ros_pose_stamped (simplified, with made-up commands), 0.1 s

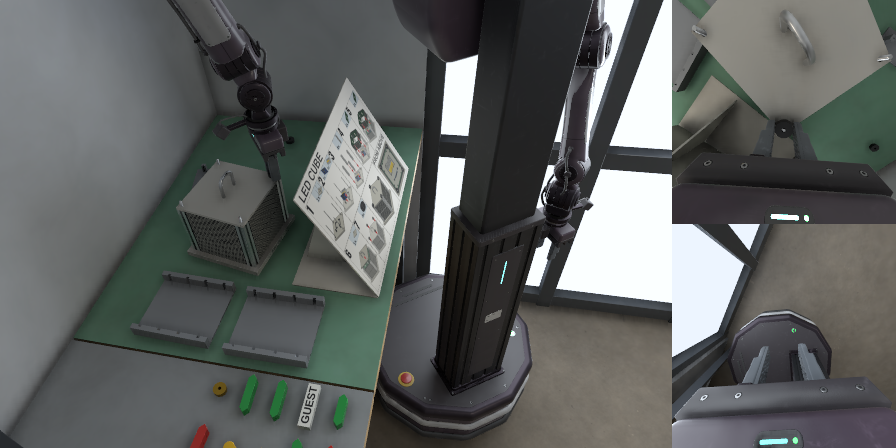R -40 -258 592, 0 0 -100, -100 0 0, 40. L 161 407 988, 0 0 -100, 100 3 0, 25. Base. Camera -733 555 1724, 66 -21 -72, -38 -92 -8
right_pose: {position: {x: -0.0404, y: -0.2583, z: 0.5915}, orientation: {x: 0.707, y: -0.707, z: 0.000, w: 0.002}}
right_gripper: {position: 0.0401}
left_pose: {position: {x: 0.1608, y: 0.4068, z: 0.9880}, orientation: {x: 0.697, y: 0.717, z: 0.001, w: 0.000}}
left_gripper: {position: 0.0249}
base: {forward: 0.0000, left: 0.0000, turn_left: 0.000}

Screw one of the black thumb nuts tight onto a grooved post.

right_pose: {position: {x: -0.0405, y: -0.2586, z: 0.5914}, orientation: {x: 0.707, y: -0.707, z: 0.000, w: 0.002}}
left_pose: {position: {x: 0.1609, y: 0.4066, z: 0.9883}, orientation: {x: 0.696, y: 0.718, z: 0.000, w: 0.001}}
left_gripper: {position: 0.0399}
